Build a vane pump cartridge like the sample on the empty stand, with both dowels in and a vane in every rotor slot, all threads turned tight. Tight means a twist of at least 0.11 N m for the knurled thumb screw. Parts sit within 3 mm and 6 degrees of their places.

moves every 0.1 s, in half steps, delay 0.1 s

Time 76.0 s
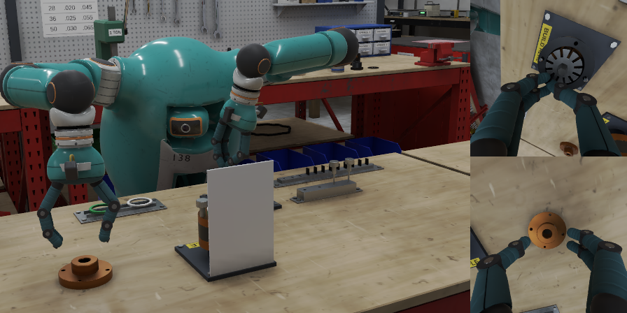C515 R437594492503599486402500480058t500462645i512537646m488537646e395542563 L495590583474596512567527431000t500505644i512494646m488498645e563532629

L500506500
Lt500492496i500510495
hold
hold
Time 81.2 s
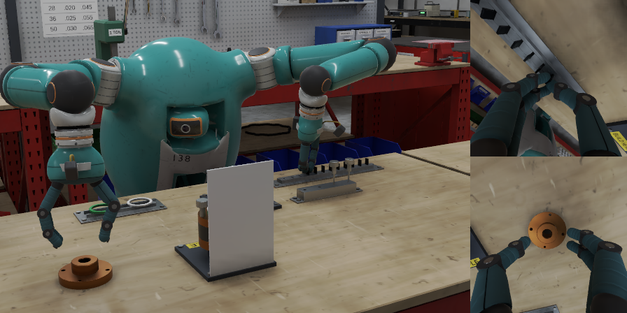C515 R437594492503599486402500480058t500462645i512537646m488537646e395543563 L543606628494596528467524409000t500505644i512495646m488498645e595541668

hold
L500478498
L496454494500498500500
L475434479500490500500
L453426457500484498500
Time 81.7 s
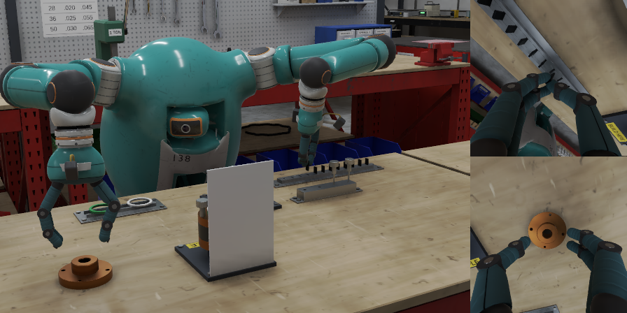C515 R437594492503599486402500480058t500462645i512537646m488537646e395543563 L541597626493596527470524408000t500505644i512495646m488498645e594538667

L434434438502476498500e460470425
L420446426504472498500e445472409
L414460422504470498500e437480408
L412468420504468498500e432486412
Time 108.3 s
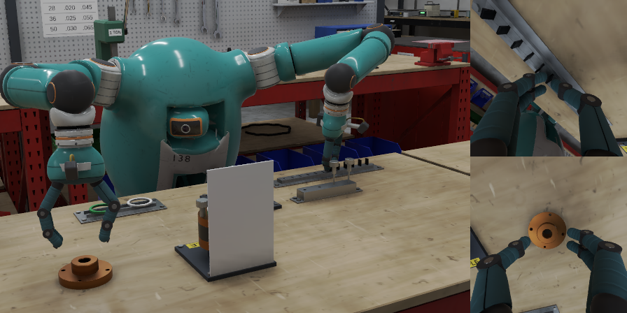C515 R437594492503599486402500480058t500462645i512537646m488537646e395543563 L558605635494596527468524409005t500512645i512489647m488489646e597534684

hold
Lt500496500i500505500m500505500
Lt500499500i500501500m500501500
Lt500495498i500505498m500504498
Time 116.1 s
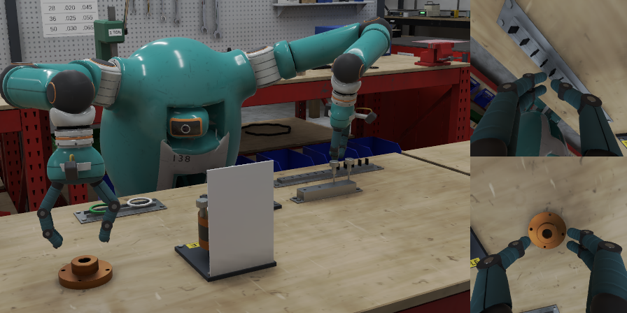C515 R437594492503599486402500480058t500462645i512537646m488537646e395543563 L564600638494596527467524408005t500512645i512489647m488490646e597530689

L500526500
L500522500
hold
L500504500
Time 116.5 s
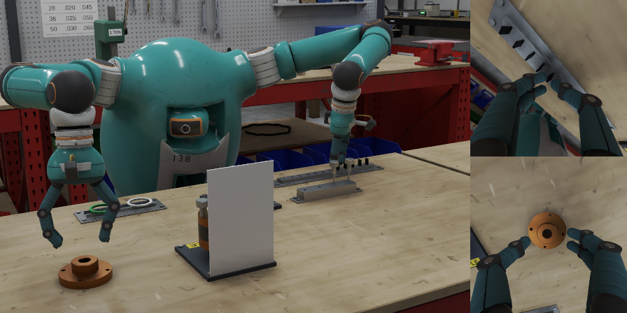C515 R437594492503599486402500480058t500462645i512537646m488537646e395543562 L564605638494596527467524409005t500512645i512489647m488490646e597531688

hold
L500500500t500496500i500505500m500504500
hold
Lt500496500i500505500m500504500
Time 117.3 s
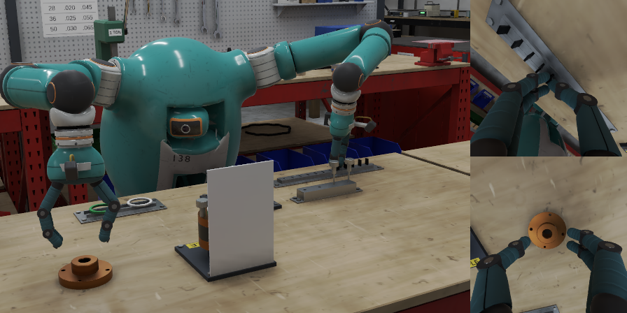C515 R437594492503599486402500480058t500462645i512537646m488537646e395543563 L563605638494596527467524409000t500507645i512494647m488495646e597531688

hold
Lt500491496m500506498
L500488500
L500468500i500510496
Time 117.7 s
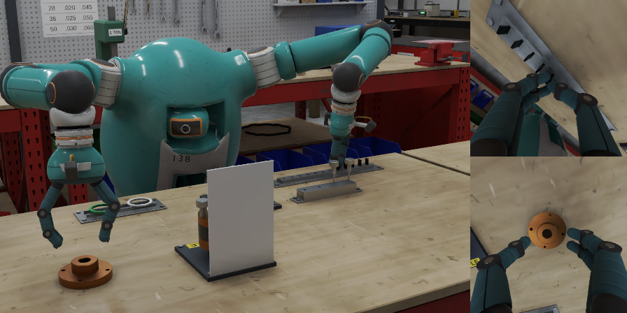C515 R437594492503599486402500480058t500462645i512537646m488537646e395543563 L564605638494596527467524409000t500505644i512495646m488498645e597531689

L486448486500510500500
L463434467500528498500
L439432448500544498500e478468417
L422444434500556496500e465466391
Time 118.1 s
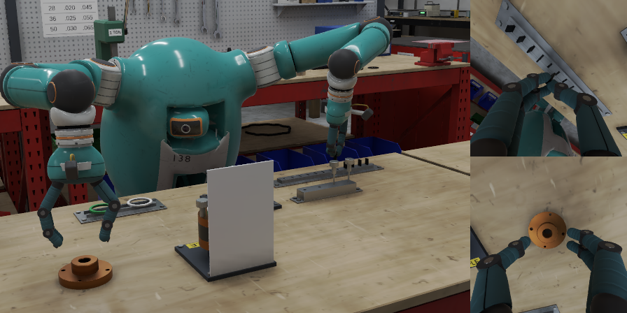C515 R437594492503599486402500480058t500462645i512537646m488537646e395543563 L559593634499596527455524414000t500505644i512495646m488498645e595526680

L414458426500564496500e453472377
L410468422500568496500e443478378
L408472421500568498500
L408478423500568498500
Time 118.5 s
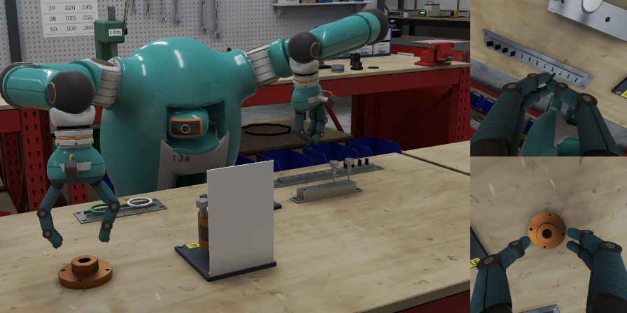C515 R437594492503599486402500480058t500462645i512537646m488537646e395543562 L540585618514596524421526444000t500505644i512495646m488498645e582521654

L408484423498568498500
L408488423496568498500
L408494423496570498500e414494426
L410500422494568498500
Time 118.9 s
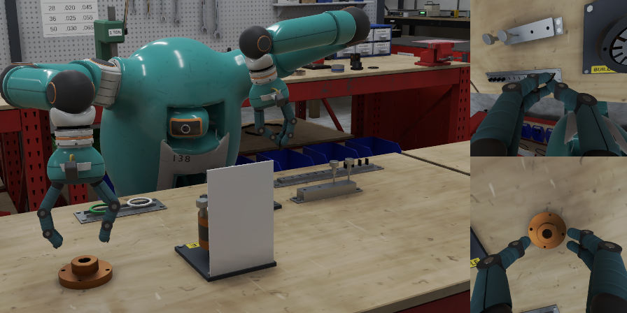C515 R437594492503599486402500480058t500462645i512537646m488537646e395543562 L521581601526596513404527489000t500505644i512495646m488498645e564521634

L424512436496556498500
L453528459496538500500
L479528479498520502500
L494516492
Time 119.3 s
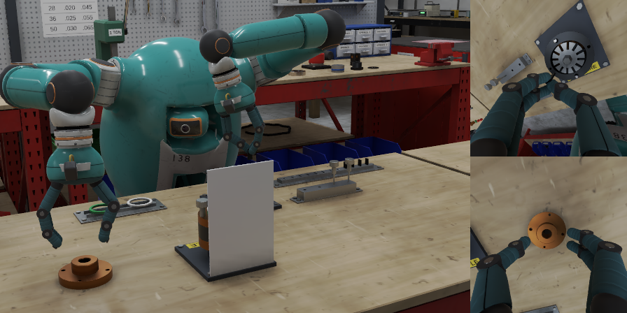C515 R437594492503599486402500480058t500462645i512537646m488537646e395543562 L507585589529596501407528523000t500505644i512495646m488498645e554523627

hold
L500500500498500500500
hold
hold
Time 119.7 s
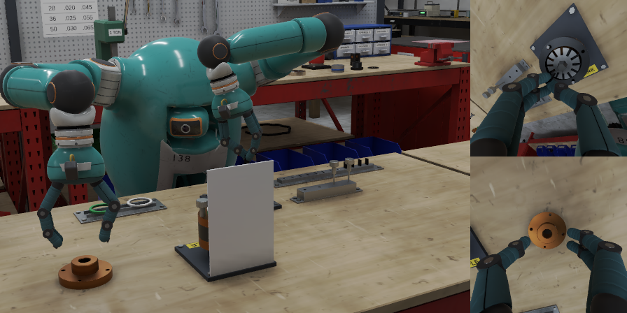C515 R437594492503599486402500480058t500462645i512537646m488537646e395543563 L506586588529596500407528525000t500505644i512495646m488498645e554524626

hold
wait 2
L502502500504500496500
L504504498512502492500e478496491
L504506496512502490500i500511495e474488493
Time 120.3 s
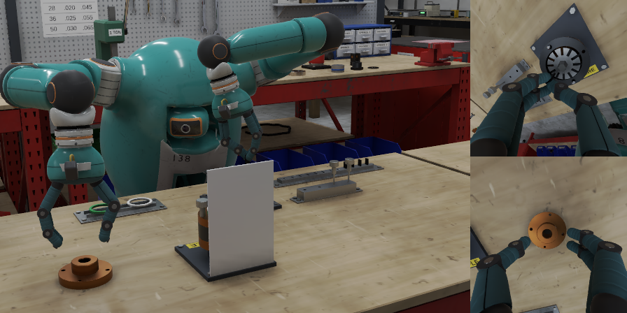C515 R437594492503599486402500480058t500462645i512537646m488537646e395543563 L507586588531595502408529526000t500505644i512495646m488498645e552523626

L502508496e484486498
L500508500e492490500
L500506500
L500510502
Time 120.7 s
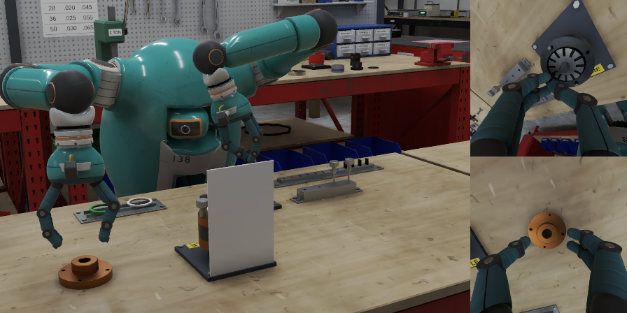C515 R437594492503599486402500480058t500462645i512537646m488537646e395542563 L507587588534594505409532527000t500505644i512495646m488498645e549521625

L500510500
L500508500
L500508500
L500508500
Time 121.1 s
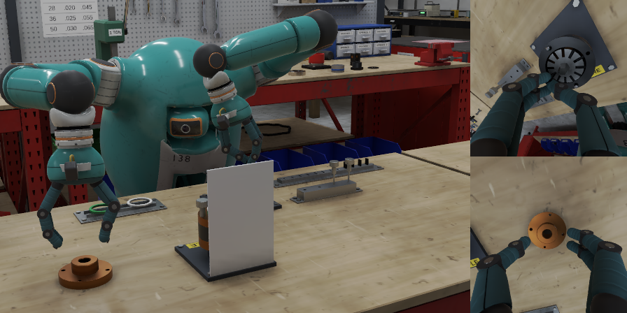C515 R437594492503599486402500480058t500462645i512537646m488537646e395543562 L507589588534594505409531527000t500505644i512495646m488498645e549522625

L500508500
L500506500
hold
hold
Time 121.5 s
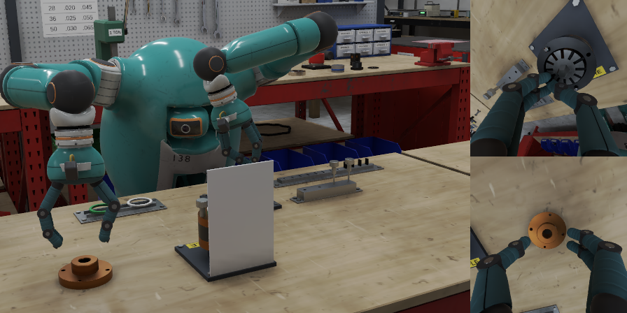C515 R437594492503599486402500480058t500462645i512537646m488537646e395543563 L507591588534594505409531527000t500505644i512495646m488498645e549523625

hold
Lt500496498i500505498m500503499
Lt500499500i500501500m500501500
Lt500501500i500499500m500499500
Lt500503500i500497500m500497500
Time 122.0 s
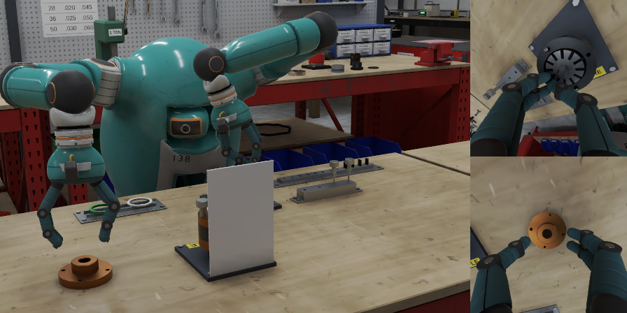C515 R437594492503599486402500480058t500462645i512537646m488537646e395543563 L507591588534594505409531527000t500506645i512494647m488497645e549523625

Lt500503499i500497499m500496499
Lm500497500
hold
Lt500501501i500498500m500497501
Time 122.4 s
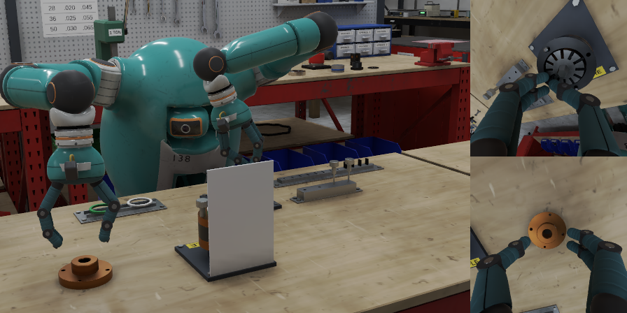C515 R437594492503599486402500480058t500462645i512537646m488537646e395543563 L507591588534594505409531527000t500509644i512492646m488494645e549523625

L502490502500498500500t500502501m500497501
L506472504500496500500t500502501m500496501
L525470521500482502500i500499501
L555484546502460502500t500501501
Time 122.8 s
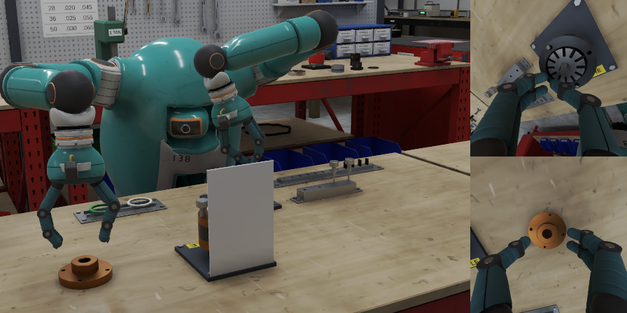C515 R437594492503599486402500480058t500462645i512537646m488537646e395543563 L508587589534594506408531525004t500511645i512490646m488491646e552521627

L580502566502446502500
L590512574500438504500e590494566
L588516574500438504500
L588518574500438502500
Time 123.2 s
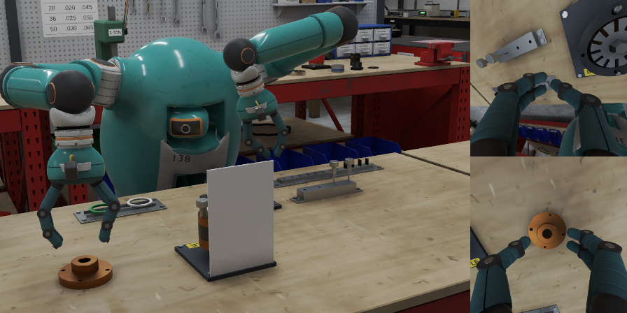C515 R437594492503599486402500480058t500462645i512537646m488537646e395543563 L525588603526595518405529486005t500512646i512489647m488489646e570520640

L588522576500438502500
L588524576500438502500
L588524574500438502500
L588524574498438502500e559512616
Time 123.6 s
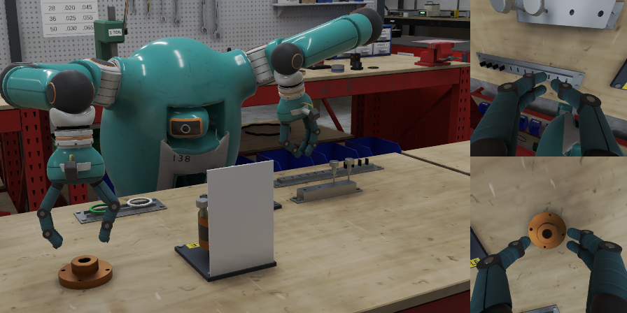C515 R437594492503599486402500480058t500462645i512537646m488537646e395543563 L544593619513595527421527445005t500512646i512489647m488489646e587523661

L588526576498438502500e547510623
L588526576498440502500
L578522566498446500500
L559518552498458500500
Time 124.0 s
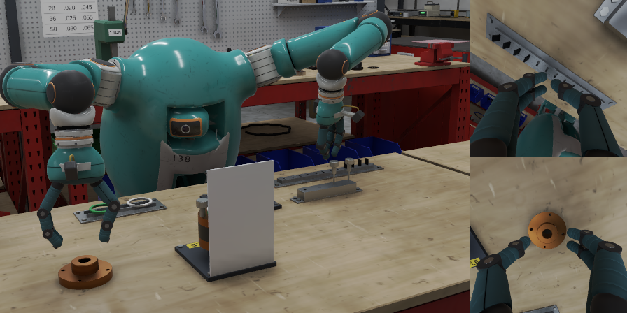C515 R437594492503599486402500480058t500462645i512537646m488537646e395543562 L562598635498596528453524415005t500512646i512489647m488489646e596527687

L537512533500474500500
hold
hold
hold
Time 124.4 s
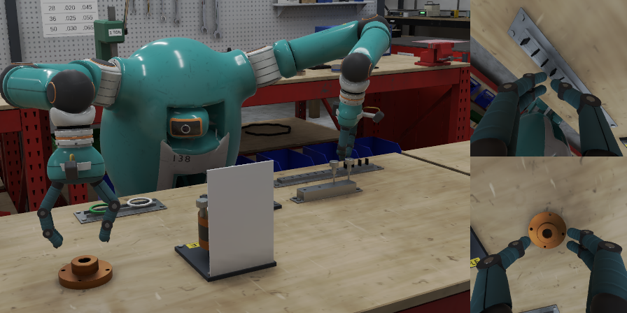C515 R437594492503599486402500480058t500462645i512537646m488537646e395543562 L569600641494596527468524408005t500512646i512489647m488489646e596528694

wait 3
L500500500
hold
hold
L500512500
L500524498
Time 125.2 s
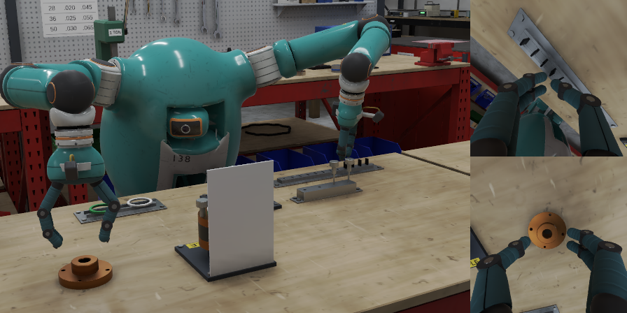C515 R437594492503599486402500480058t500462645i512537646m488537646e395543563 L569600641494596527467524409005t500512646i512489647m488489646e596528694

L500526498
L500522500
hold
L500504500
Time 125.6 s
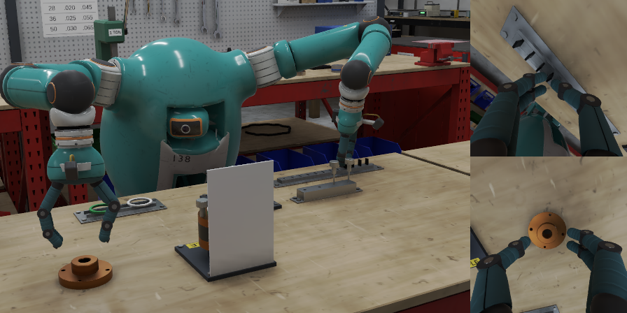C515 R437594492503599486402500480058t500462645i512537646m488537646e395543562 L569605641494596527467524409005t500512646i512489647m488489646e597529693

hold
Lt500495500i500506500m500504501
hold
Lt500495500i500506499m500505500
Lt500497499m500503499
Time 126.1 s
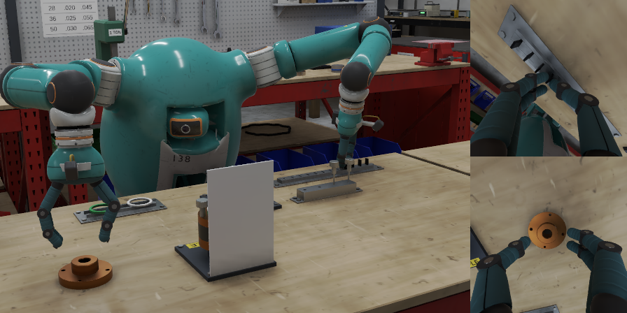C515 R437594492503599486402500480058t500462645i512537646m488537646e395543562 L569605641494596527467524409000t500508646i512493647m488492647e597529693

Lt500493496i500506497m500505497
Lt500489494i500510495m500508496
Lt500489494i500511495
Lt500490495m500506497
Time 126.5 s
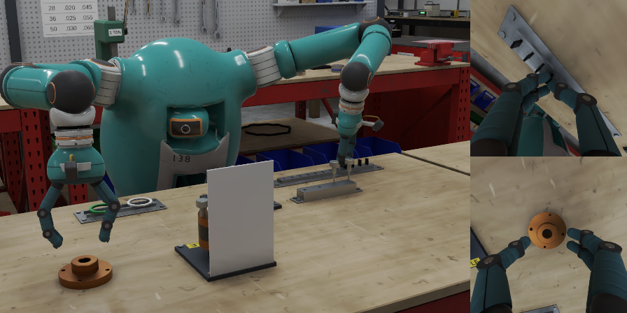C515 R437594492503599486402500480058t500462645i512537646m488537646e395543562 L569605641494596527467524409000t500505644i512495647m488497645e597529693

hold
hold
L498478500
L494452494500506500500
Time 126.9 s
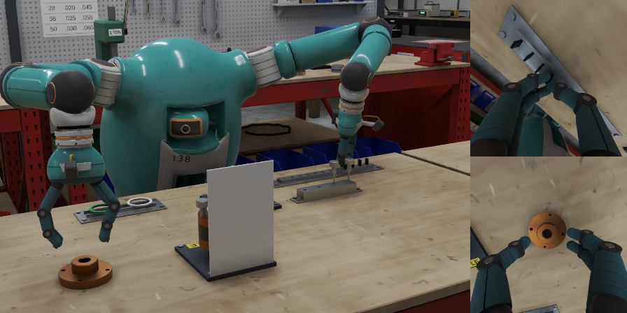C515 R437594492503599486402500480058t500462645i512537646m488537646e395543562 L569604641494596527467524409000t500505644i512495647m488497645e597529693

L469436473500528498500e491472466
L445432450500552498500e482464422
L422438430500570498500
L412452420500582496500
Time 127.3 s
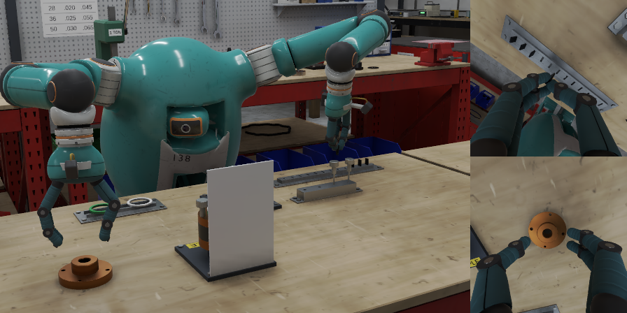C515 R437594492503599486402500480058t500462645i512537646m488537646e395543563 L558590631505596527439524425000t500505644i512495647m488497645e593523679

L408464417500588496500
L406472417500590498500e437476380
L406478417498588498500e431482392
L406480417496590498500e425484404
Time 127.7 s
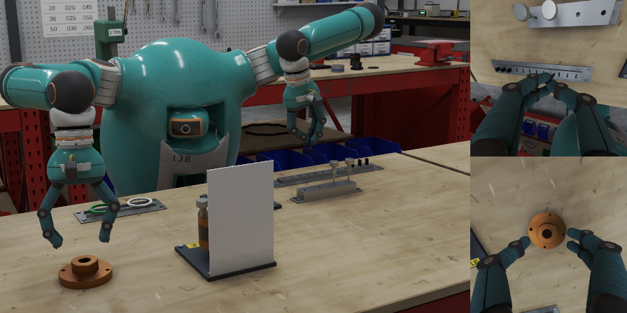C515 R437594492503599486402500480058t500462645i512537646m488537646e395543562 L539583613523596517406527478000t500505644i512495647m488497645e580518653

L404484417496590498500
L404490415496592498500
L408498417496590500500
L414506422496586500500
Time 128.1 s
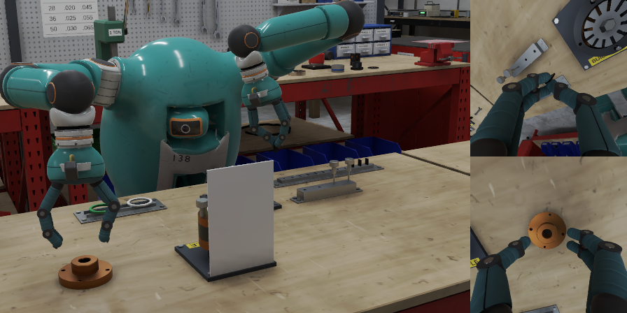C515 R437594492503599486402500480058t500462645i512537646m488537646e395543563 L518581594529596497413528542000t500505644i512495647m488497645e564518636

L436520442498564500500
L461532463498540502500e477518477
L486524484498518502500
L498508496
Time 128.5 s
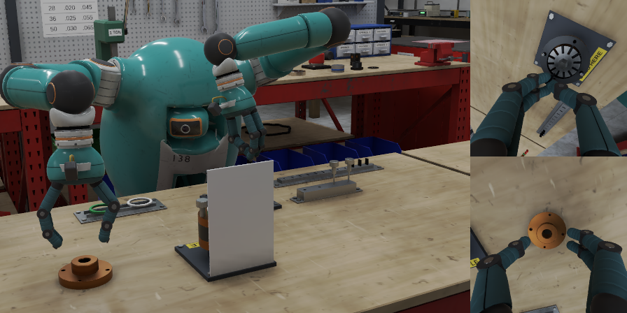C515 R437595492503599486402500480058t500462645i512537646m488537646e395543562 L508586585526596486432528568000t500505644i512495647m488497645e558521630

hold
hold
Lt500491496i500511495
hold
hold
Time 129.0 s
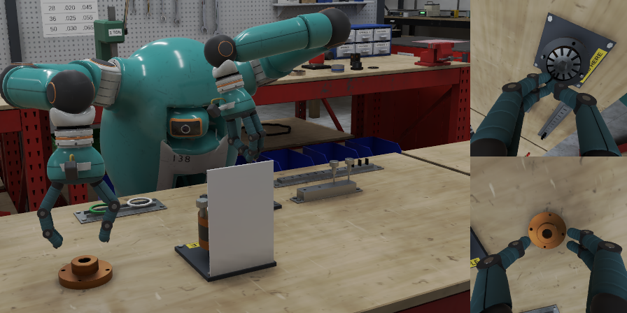C515 R437594492503599486402500480058t500462645i512537646m488537646e395543562 L508586585526596486432528568000t500505644i512495646m488497645e558521630

L502502500498504498500
L504506498496508496500
L504508496496508498500
L502510498
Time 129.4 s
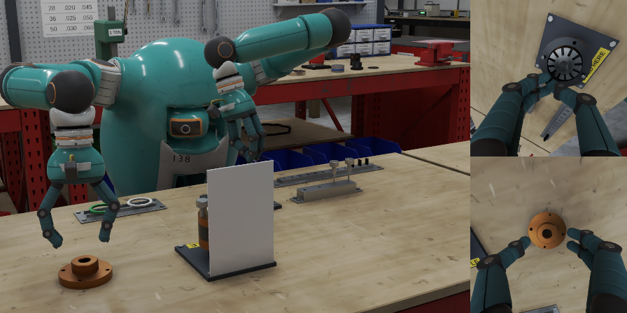C515 R437594492503599486402500480058t500462645i512537646m488537646e395543562 L509587585527595483435531570000t500505644i512495646m488497645e558521630

L502510500500502500500
L500508500
L500508500
L500508500
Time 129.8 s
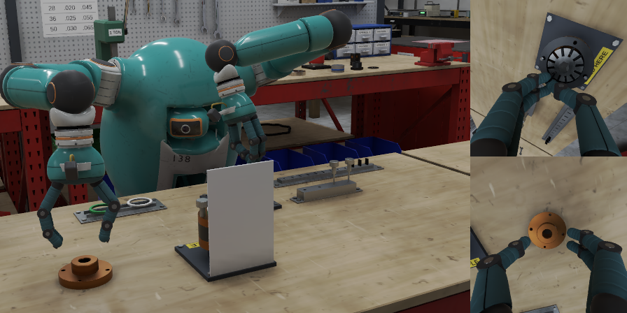C515 R437594492503599486402500480058t500462645i512537646m488537646e395543562 L509589585527595483436531570000t500505644i512495646m488497645e559522630

L500508500
L498510500
L498508500
L500504500
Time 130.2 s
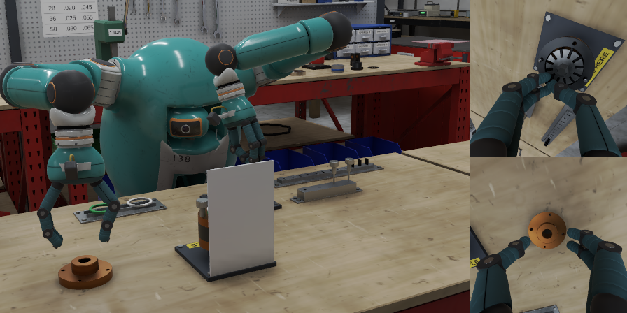C515 R437594492503599486402500480058t500462645i512537646m488537646e395543562 L509591585527595483436531570000t500505644i512495646m488497645e559524629

hold
hold
hold
Lt500496498i500506497m500503499
Lt500499500i500501500m500501500
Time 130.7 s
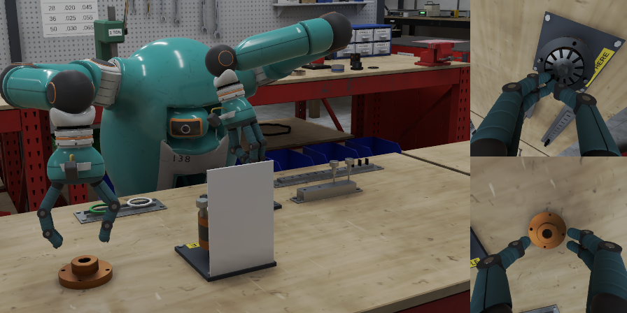C515 R437594492503599486402500480058t500462645i512537646m488537646e395543562 L509591585527595483436531570000t500505644i512495647m488497645e559524629

Lt500501500i500498500m500498500
Lt500503500i500497500m500497500
Lt500504500i500497500m500497500
Lt500503500i500498500m500498500
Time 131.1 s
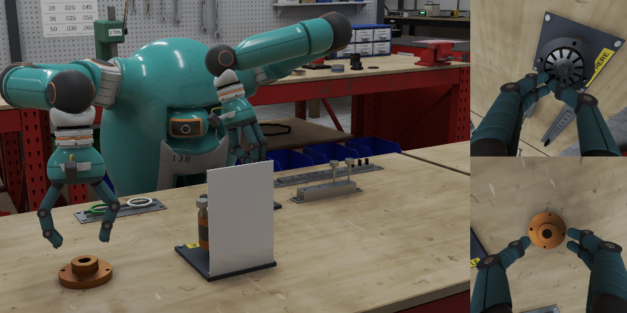C515 R437594492503599486402500480058t500462645i512537646m488537646e395543562 L509591585527595483436531570000t500508645i512492647m488495645e559524629

Li500498500
Lt500502500m500497501
L502490502500496500500m500496501
L508472508500492500500
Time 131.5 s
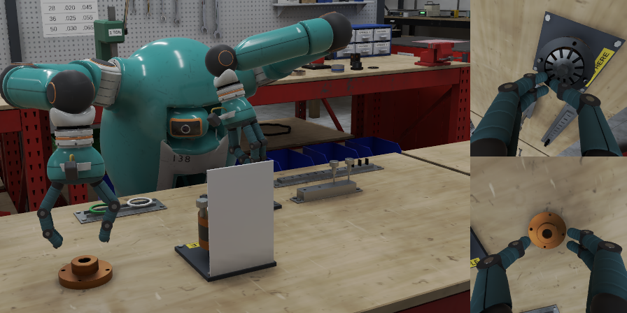C515 R437594492503599486402500480058t500462645i512537646m488537646e395543562 L509590585527595483435531570003t500511645i512490647m488492646e559523629

L529468525502474500500t500501501i500499500
L559484552504446500500m500499501
L582502572504424500500m500499501e553490545
L590514580504416502500e564494556
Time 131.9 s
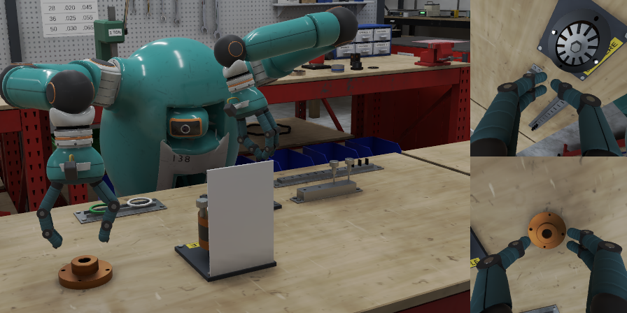C515 R437594492503599486402500480058t500462645i512537646m488537646e395543563 L520586595531595495415530543005t500512646i512489647m488489647e566520636

L590518580504416502500
L592520581504416502500
L592520579502416502500
L592522581502416504500e569512598
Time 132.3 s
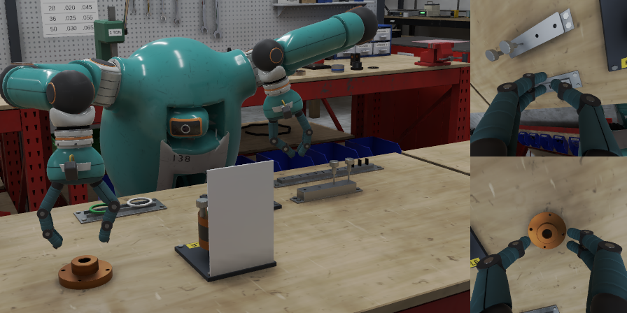C515 R437594492503599486402500480058t500462645i512537646m488537646e395543562 L540590613525596515405527485006t500512646i512489647m488489647e582522652

L592524581502416504500e561512606
L592524579502416504500e553516615
L592526581502416504500e543516623
L592526581500418502500
